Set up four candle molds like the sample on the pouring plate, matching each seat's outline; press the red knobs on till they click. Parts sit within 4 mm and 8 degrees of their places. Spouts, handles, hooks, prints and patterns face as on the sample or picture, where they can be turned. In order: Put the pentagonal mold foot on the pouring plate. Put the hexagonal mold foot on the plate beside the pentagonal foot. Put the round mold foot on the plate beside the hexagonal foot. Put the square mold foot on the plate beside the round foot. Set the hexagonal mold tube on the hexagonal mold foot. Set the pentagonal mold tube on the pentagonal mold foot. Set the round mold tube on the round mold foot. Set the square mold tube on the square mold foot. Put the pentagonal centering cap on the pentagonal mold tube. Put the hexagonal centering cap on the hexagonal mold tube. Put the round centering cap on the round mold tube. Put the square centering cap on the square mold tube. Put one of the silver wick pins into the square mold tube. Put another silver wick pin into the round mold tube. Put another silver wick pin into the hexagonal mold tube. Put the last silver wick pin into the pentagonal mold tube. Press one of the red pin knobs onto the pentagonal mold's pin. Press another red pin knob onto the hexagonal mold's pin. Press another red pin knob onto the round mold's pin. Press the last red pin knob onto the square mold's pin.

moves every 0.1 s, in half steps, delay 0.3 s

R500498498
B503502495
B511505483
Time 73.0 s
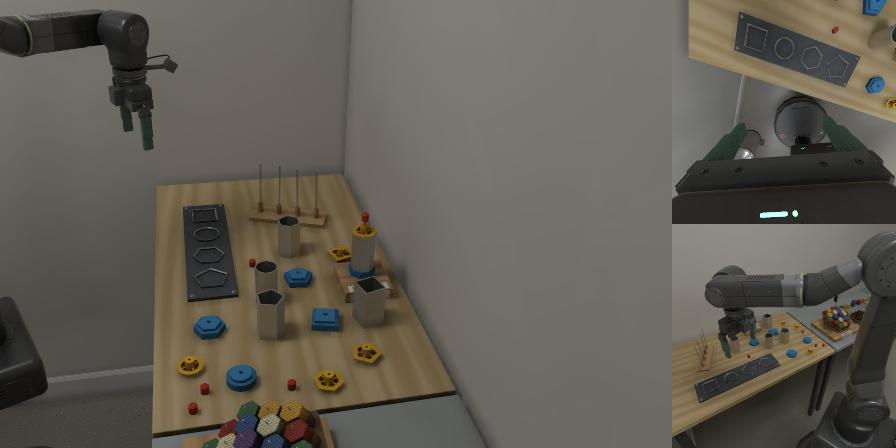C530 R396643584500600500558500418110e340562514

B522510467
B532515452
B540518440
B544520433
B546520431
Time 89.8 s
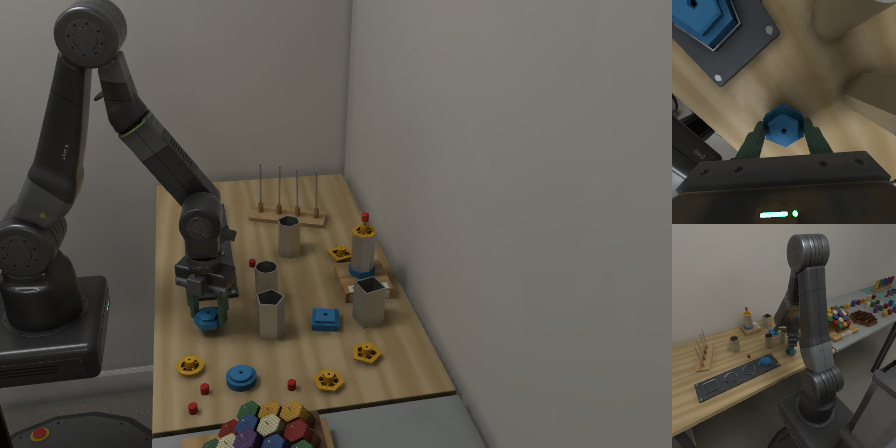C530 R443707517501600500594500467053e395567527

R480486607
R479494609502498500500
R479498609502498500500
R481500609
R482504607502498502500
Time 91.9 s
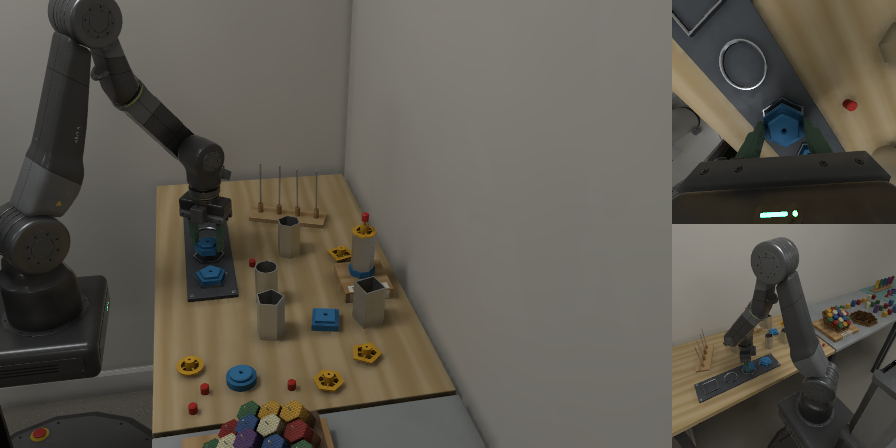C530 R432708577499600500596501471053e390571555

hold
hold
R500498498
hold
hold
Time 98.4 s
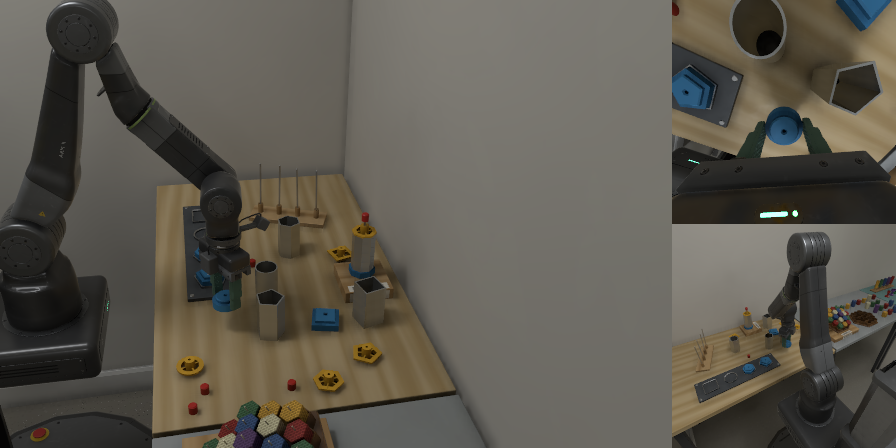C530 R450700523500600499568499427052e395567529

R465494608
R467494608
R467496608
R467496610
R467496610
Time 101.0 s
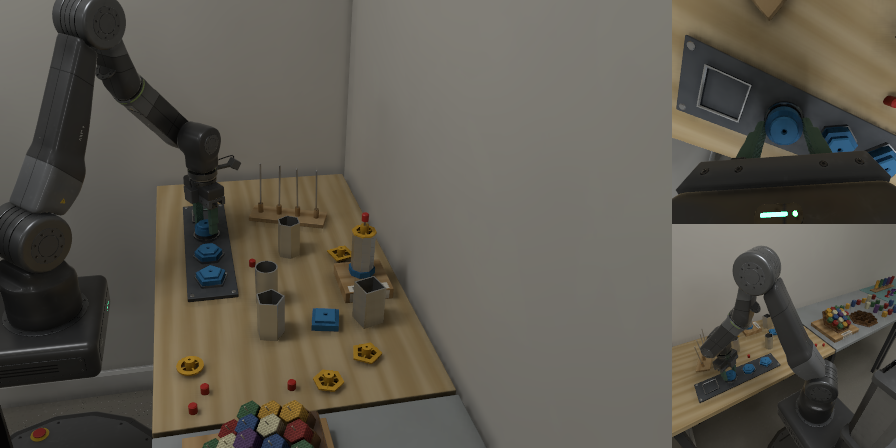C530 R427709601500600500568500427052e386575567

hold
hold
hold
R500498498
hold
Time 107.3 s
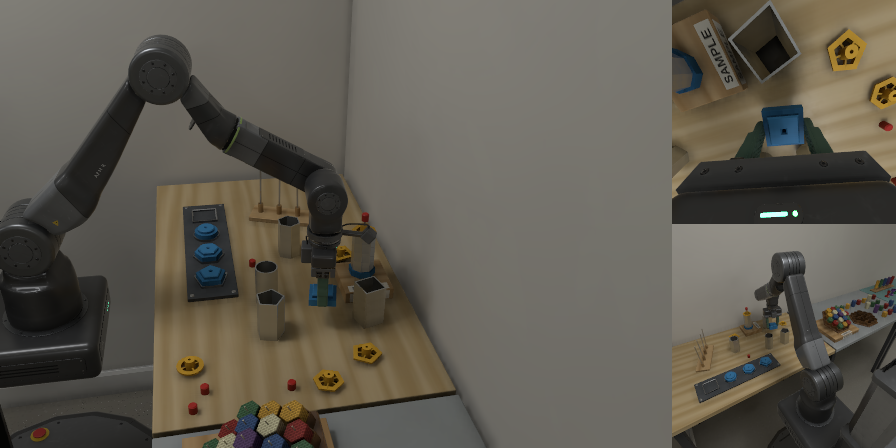C530 R499696526500600500500500400054e422582531

R437474578500494502500
R433486582500496502500
R431496584500494500500
R431504584500494500500
R433508584502494500500
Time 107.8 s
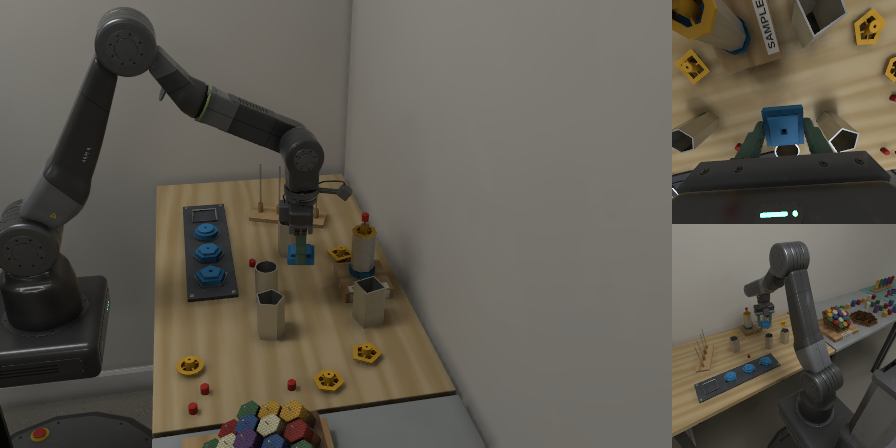C530 R485685544500600499504499400054e407574538

R433512584502494500500
R431514582502494500500
R431516582500494500500
R433514582500494500500
R433516584
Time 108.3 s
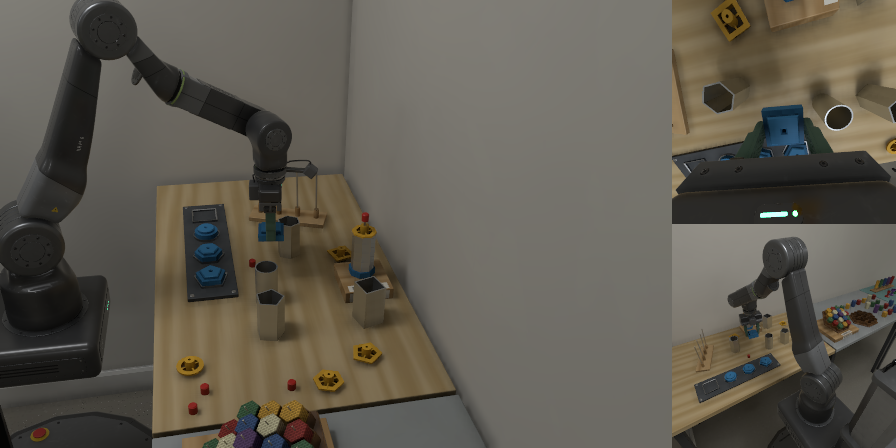C530 R467687567500600499510499400054e397571546

R433516584502496502500
R433516582502494502500
R433516580502494500500
R433518582502494500500
R433518582500494500500
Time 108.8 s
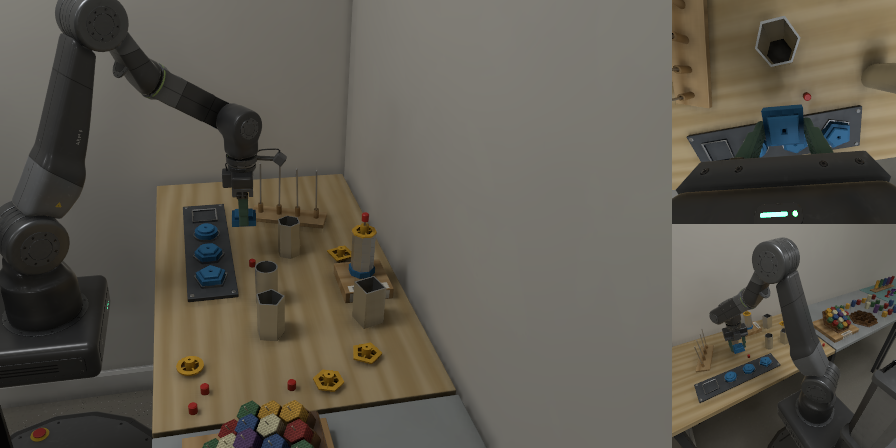C530 R449692589500600499514499401054e390571555

R433520582500494500500
R435522580502494500500
R442526573502494502500
R450528561
R465528542502498500500
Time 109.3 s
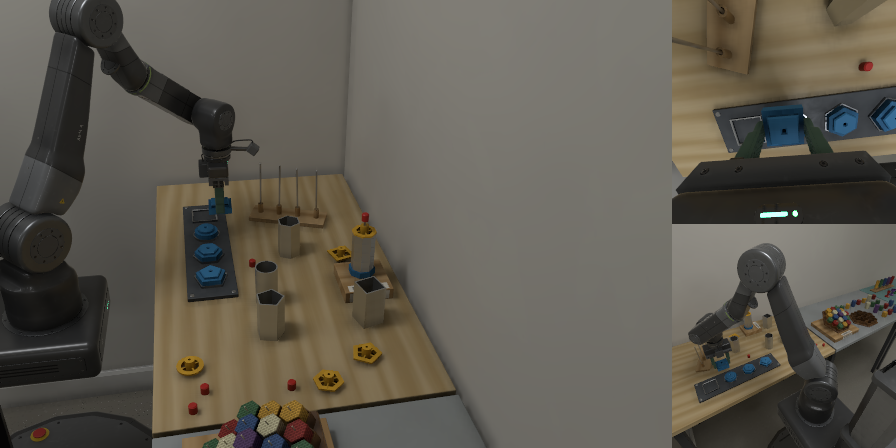C530 R431697612500600499520499402054e384574567

R479526523
R490520507
R496514500
hold
hold
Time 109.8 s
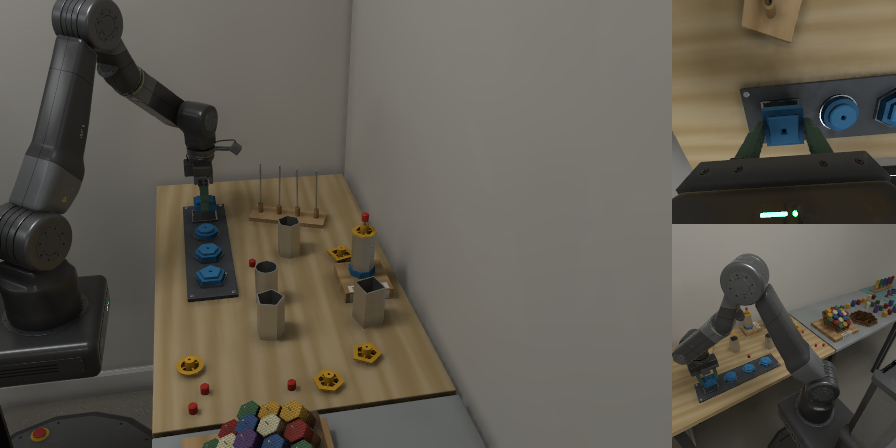C530 R421705624500600500522500403054e382578576

R500498498
hold
R500500498
R500506498
R500514500
R500518500
R498518498
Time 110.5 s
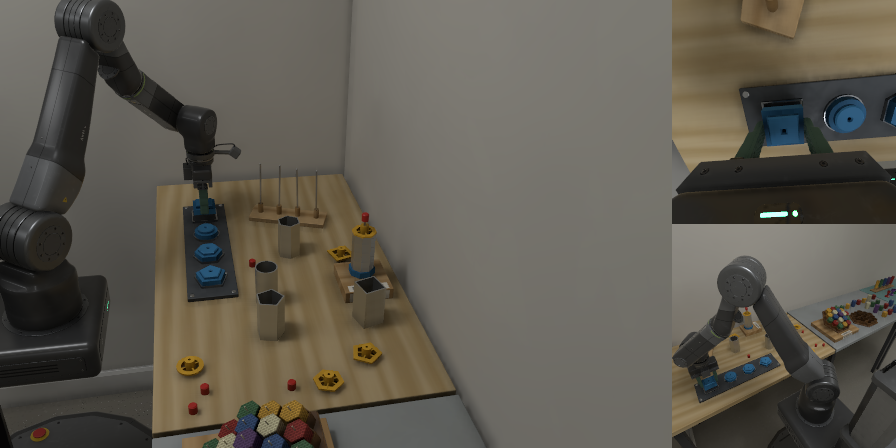C530 R421707624500600500522500402054e382579577

R498514498
R498508498500500500511
hold
R500502498
hold
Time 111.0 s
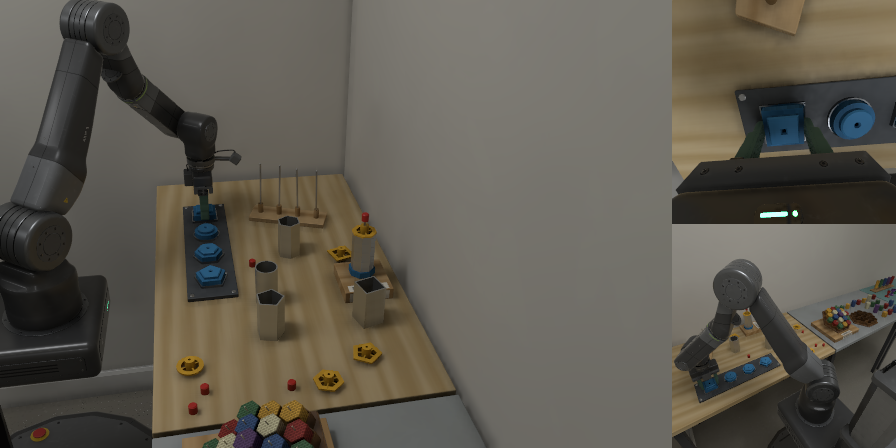C530 R421711624500600500522500402054e383581579

hold
hold
hold
hold
R500496498
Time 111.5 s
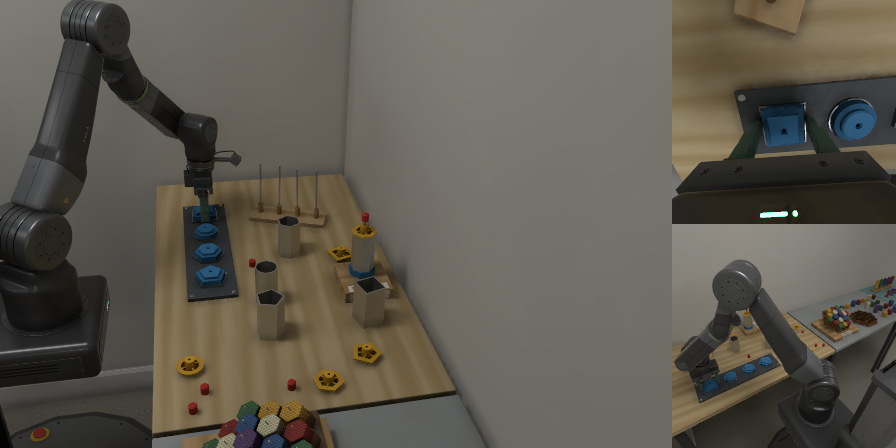C530 R421711624500600500522500402065e383581579

R500482498
R500468498
R504458494500498500500
R517454487500494500500
R542452472500488500500
R565454458500484500500
R577460449500480500500
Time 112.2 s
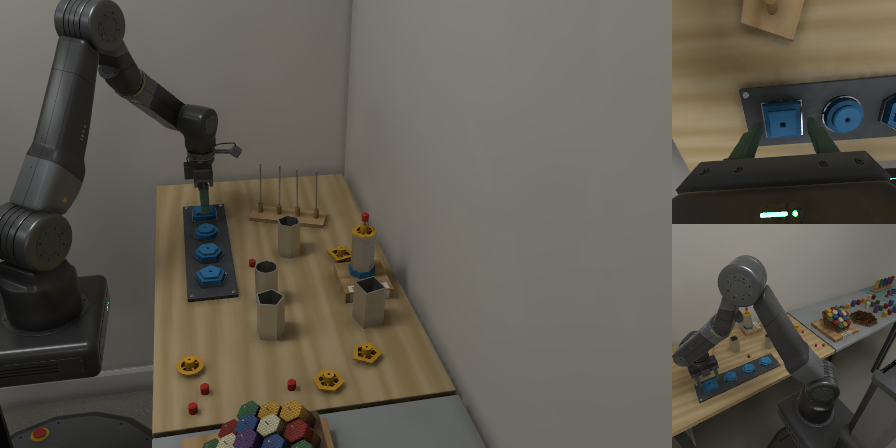C530 R423703623500600500524500403065e382577574

R583464445500476500500
R586466443500476500500
R588470443500476500500
R588472441498476498500
R588474441498476498500
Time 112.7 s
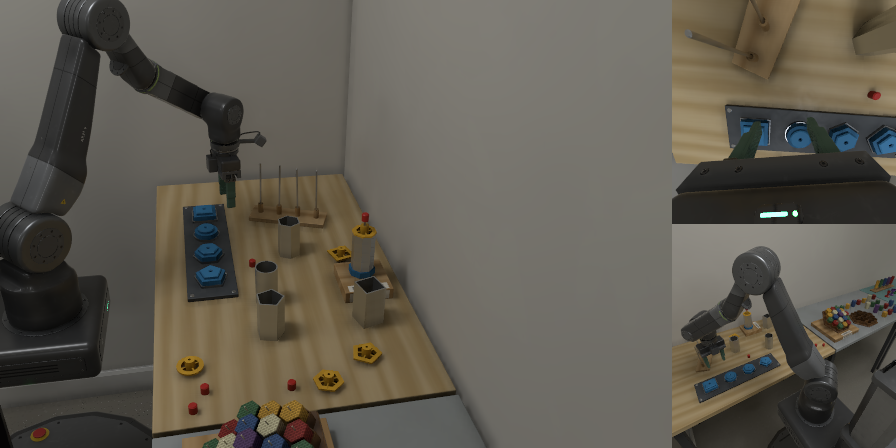C530 R443693611499600500542500409065e389575564

R586474441500478500500
R586478443500478500500
R579484447500478498500
R569492454500480498500
R548506467500486500500
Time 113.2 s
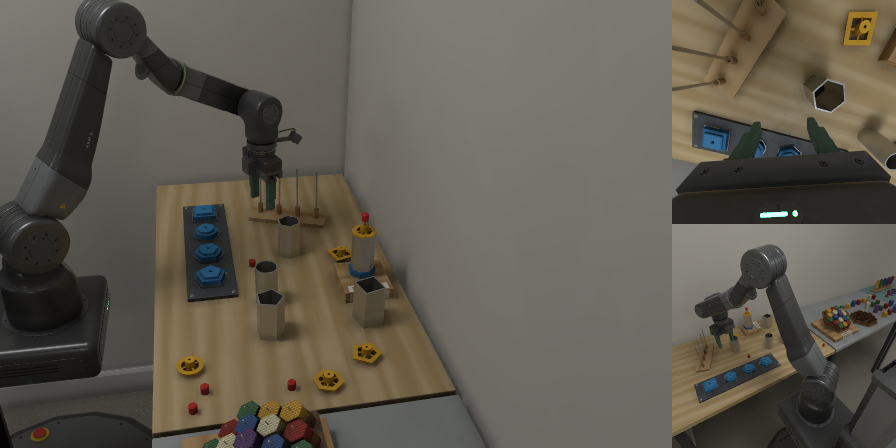C530 R467686595499600500561500421065e400576558

R529516480500492500500
R513520489
R504516496
R498508498
hold
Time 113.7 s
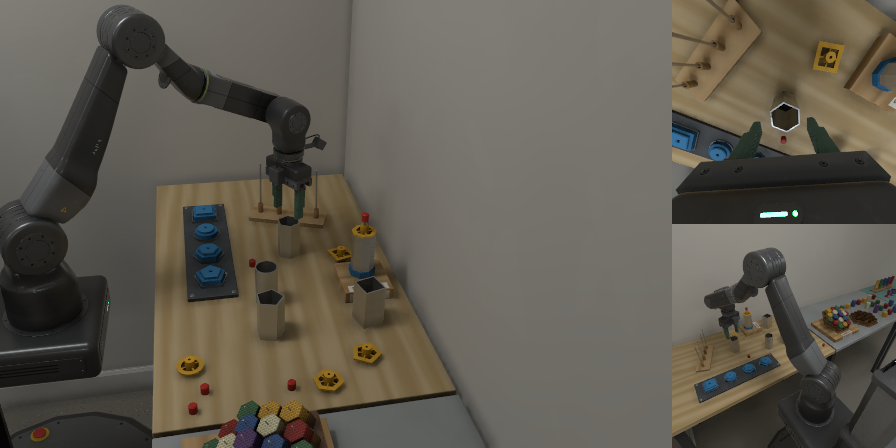C530 R479688588499600500569500428065e408579557

hold
R498500500
R498506500
R498514500
R496526500
R496540498
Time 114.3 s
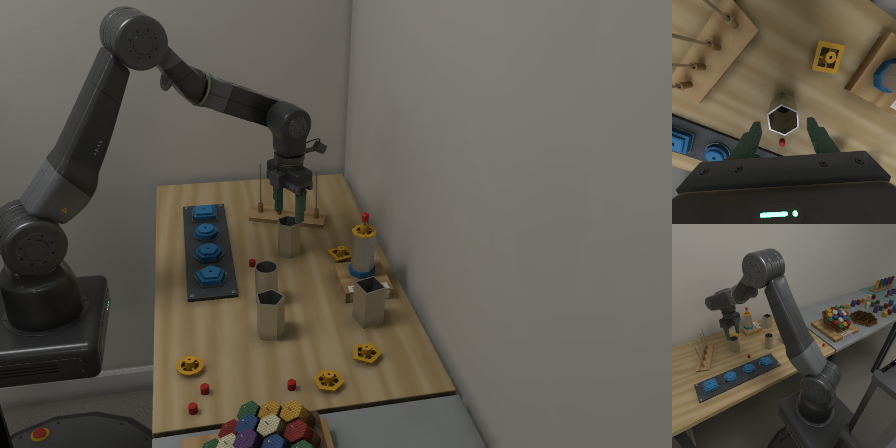C530 R479690588500600500569500428065e408580557

R498540498
R500530498500500498475
R498518498
R496508498
hold
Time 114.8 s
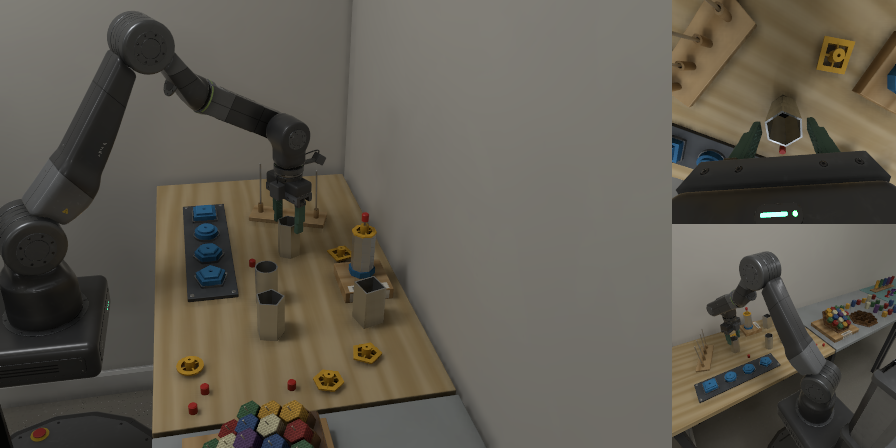C530 R479698588500600500569500428065e411583560

hold
R500500500
hold
R500500500500500500490
hold
hold
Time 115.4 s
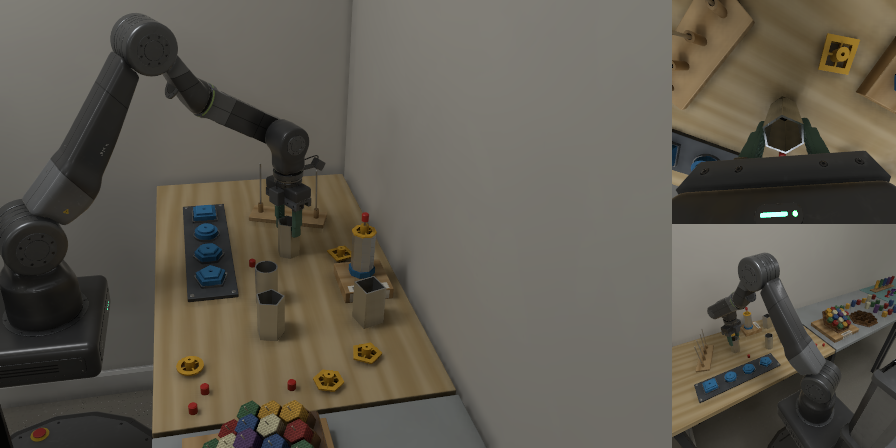C530 R478700588500600500569500428048e412584560

R498498498
R494488498500498500500
R486474495500496500500
R463460490500488500500
R439456484500482500500
R421458481500476500500
R411464479500472500500
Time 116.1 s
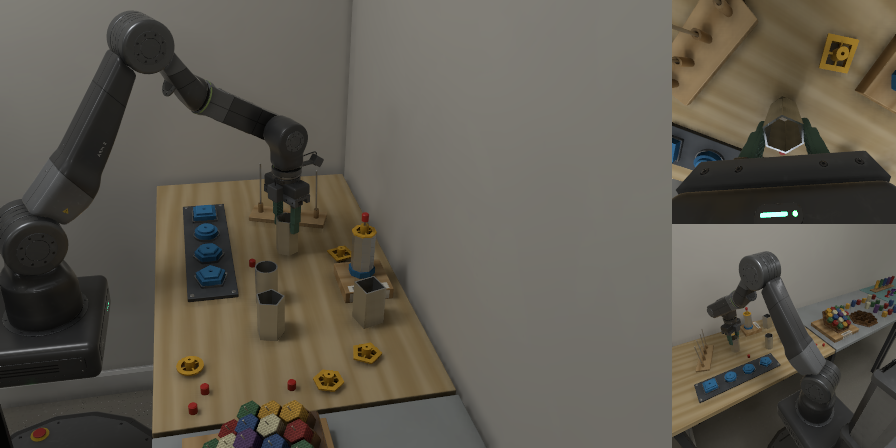C530 R475696587500600500572500431047e408580558

R405470476500472500500
R405472476500472500500
R405476476500472502500
R409482479500472502500
R419490481500476500500
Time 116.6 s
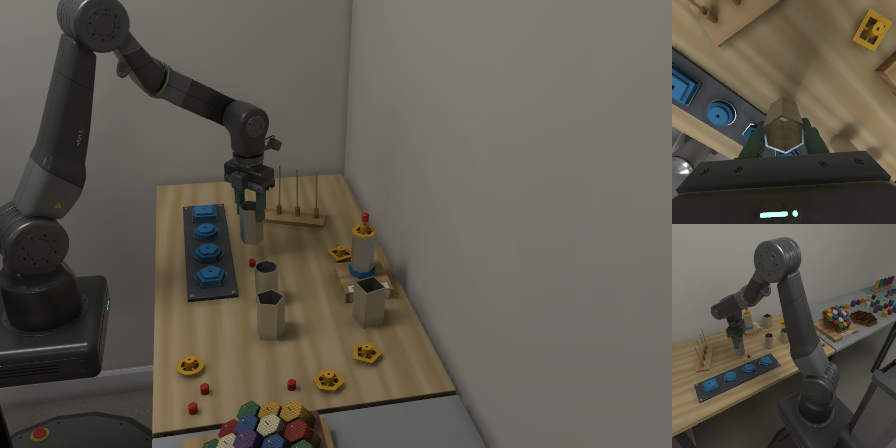C530 R452687582501600500587499451047e389569549

R435498484500480500500
R459508488500486502500
R478516493500492502500
R490516497
R496512500
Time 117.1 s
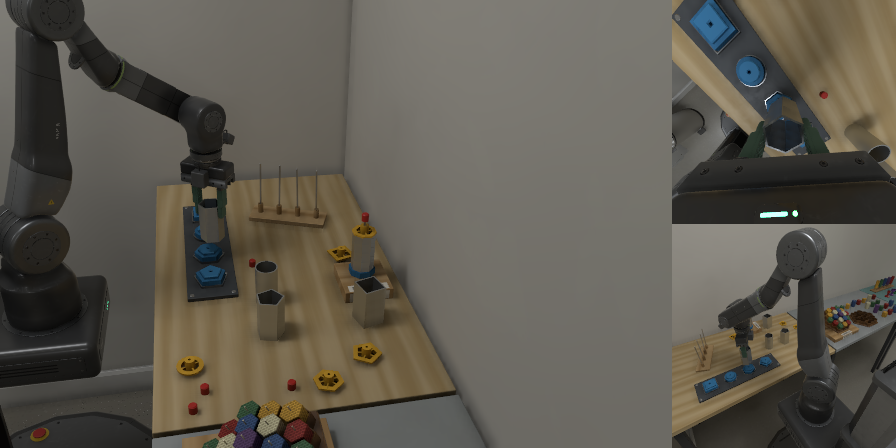C530 R433685577501600500595499470047e376564541

hold
hold
hold
R500504498
R500514498
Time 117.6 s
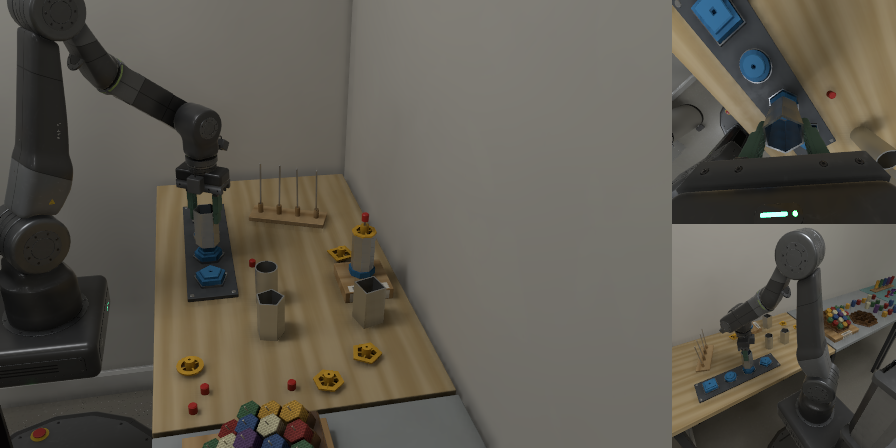C530 R432688577500600500596500471047e377564542

R500526498
R500532498
R498528498
R498520498
R500520498
R500516498500500500510
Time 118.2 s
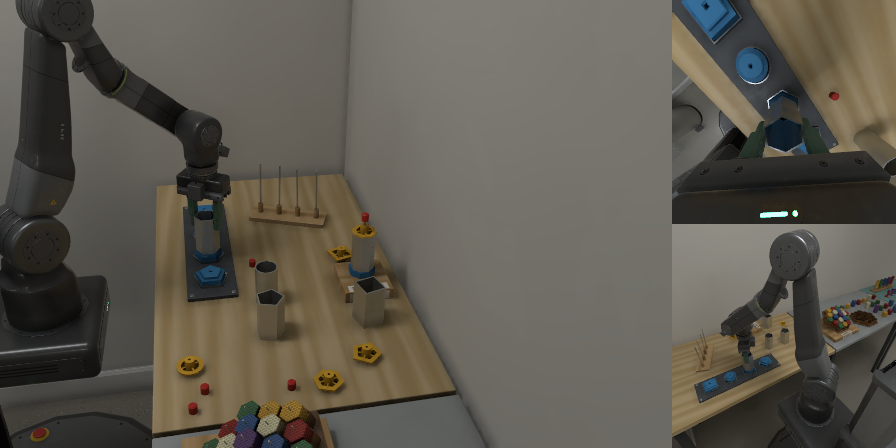C530 R432693577500600500596500471047e380565545

R500506498
R500498498
R500494498
hold
R500494500
